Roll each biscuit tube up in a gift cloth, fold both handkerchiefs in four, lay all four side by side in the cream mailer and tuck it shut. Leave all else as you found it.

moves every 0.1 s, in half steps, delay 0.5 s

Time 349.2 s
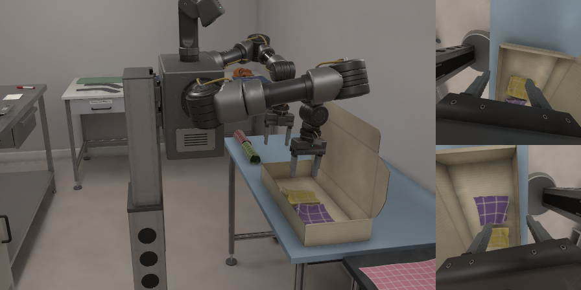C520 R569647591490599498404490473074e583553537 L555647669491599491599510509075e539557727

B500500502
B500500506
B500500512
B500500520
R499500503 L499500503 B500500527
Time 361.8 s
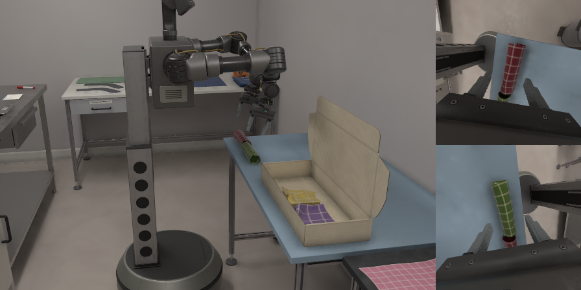C520 R541662749465593491409464480066e552570703 L532661801467594495593534514068e526567847

R486528497 L484534498
R488522497 L487526499
R495512498 L491516500
R497506499 L496508500
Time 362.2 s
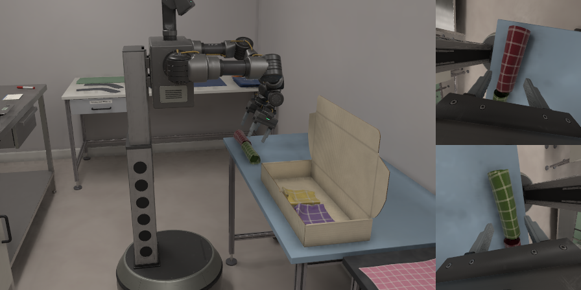C520 R541671752457590489412456483066e550577710 L535670794456590496588543517068e529574835

hold
hold
hold
R497504499 L498504501
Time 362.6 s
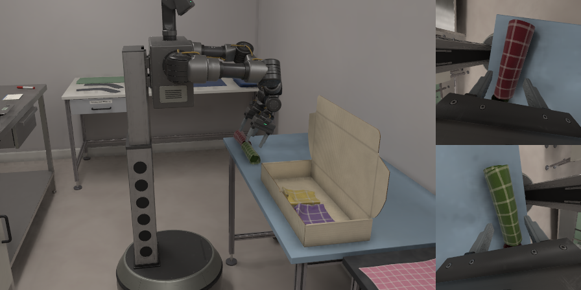C520 R538676751457590489412456483066e550581709 L532676793456590497588544517065e529578835

R495510498 L496510500
R490516498 L491518500
R490520498 L488520498
R488524498 L487524499
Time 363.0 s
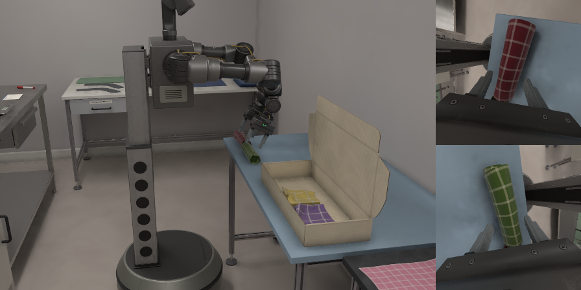C520 R538677751457590489412456483066e550581709 L532677793456590497588544517065e529579835

R488524498 L488524498
R490520498 L491520500
R494514496500500500496 L493514499500500500496
R495508498 L496508500
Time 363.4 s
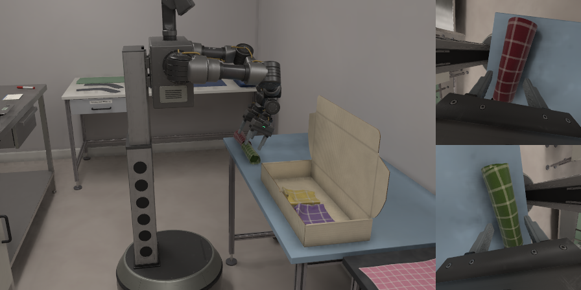C520 R537680751457590489412456483066e550583709 L530680793456590497588544517065e529581835

R497506499 L497504499
R497504499500500500496 L497502499500500500496
L497504499
R498502501500500500496 L497504499500500500496
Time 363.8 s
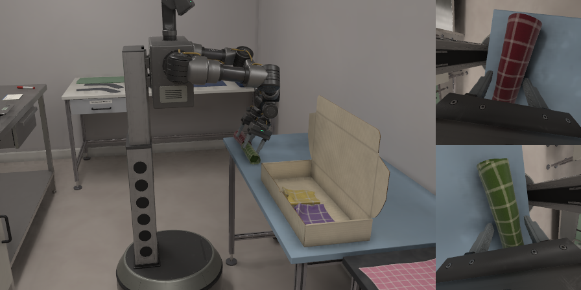C520 R535684751457590489412456483066e549586709 L529684793456590497588544517065e528584835

R498502501
R498502501500500500496 L500500500500500500496
L500500500
R500500500500500500496 L500500500500500500496
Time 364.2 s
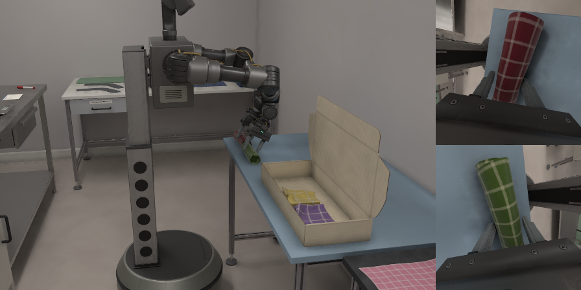C520 R534685750457590489412456483058e549587709 L528685793456590497588544517057e528585835

hold
R499500498500500500496 L500500500500500500496
hold
R500500500500500500496 L500500500500500500496
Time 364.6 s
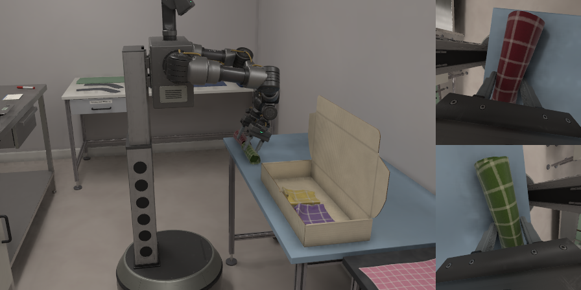C520 R534685751457590489412456483050e549587709 L528685793456590497588544517049e528585835

hold
R500500500500500500505
hold
hold
